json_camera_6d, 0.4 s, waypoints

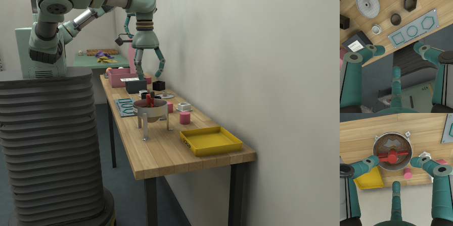R -83 -141 1016, 1 95 31, 35 -29 89, 63, tips 0 -44 147, 33 19 147, -33 19 147. L -157 -376 1373, 1 95 31, 30 29 -91, 57, tips 0 44 147, 28 -16 147, -28 -16 147. Base. Camera 395, -2 -95 -30
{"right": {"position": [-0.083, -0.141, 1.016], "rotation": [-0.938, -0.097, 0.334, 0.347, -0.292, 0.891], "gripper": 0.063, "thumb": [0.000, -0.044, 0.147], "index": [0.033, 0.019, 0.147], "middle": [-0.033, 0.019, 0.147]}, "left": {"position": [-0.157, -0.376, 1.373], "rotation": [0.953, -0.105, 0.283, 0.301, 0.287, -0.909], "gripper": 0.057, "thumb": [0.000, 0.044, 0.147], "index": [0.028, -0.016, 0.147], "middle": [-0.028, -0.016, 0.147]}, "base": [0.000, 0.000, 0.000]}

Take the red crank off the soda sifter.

{"right": {"position": [-0.074, -0.111, 1.014], "rotation": [-0.858, -0.147, 0.493, 0.514, -0.273, 0.813], "gripper": 0.042, "thumb": [0.000, -0.035, 0.147], "index": [0.031, 0.017, 0.147], "middle": [-0.031, 0.017, 0.147]}, "left": {"position": [-0.157, -0.376, 1.373], "rotation": [0.953, -0.106, 0.282, 0.301, 0.286, -0.910], "gripper": 0.026, "thumb": [0.000, 0.027, 0.144], "index": [0.012, -0.007, 0.142], "middle": [-0.012, -0.007, 0.142]}, "base": [0.000, 0.000, 0.000]}
